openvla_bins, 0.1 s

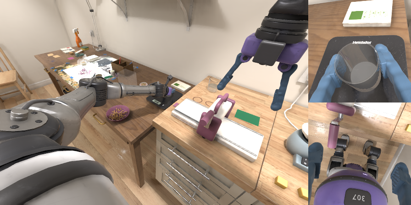R 219 -22 312, 0 78 63, 74 42 -52, 100. L 100 -85 888, 38 -10 92, 90 27 -35, 44. Camera 1310, 0 -78 -63

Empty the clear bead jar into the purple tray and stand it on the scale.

128 128 128 128 128 128 255 128 130 130 128 128 129 88
